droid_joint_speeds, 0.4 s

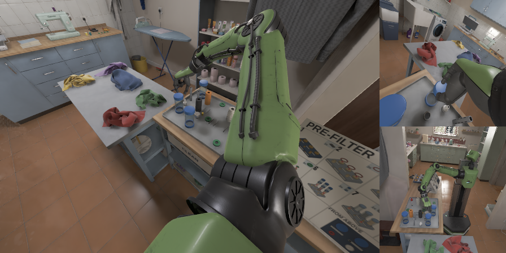R joints -41 122 69 43 109, 541 -488 169, 1 11 -99, 92 39 5, 15, tips 14 26 124, 15 68 125, 6 43 74, -10 40 66. Torso joints 632. Base. Head -49 48. Camera 103 -59 565, 44 -50 -75, -75 -66 0

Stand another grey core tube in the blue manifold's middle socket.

[-0.07, -0.01, -0.16, 0.03, 0.03, 0.85, 0.000, 0.000, 0.000, 0.000, 0.000, 0.000, 0.000, 0.000, 0.000, 0.000, 0.000, 0.000, 0.000, 0.000, 0.000, 0.000, 0.00, 0.00]
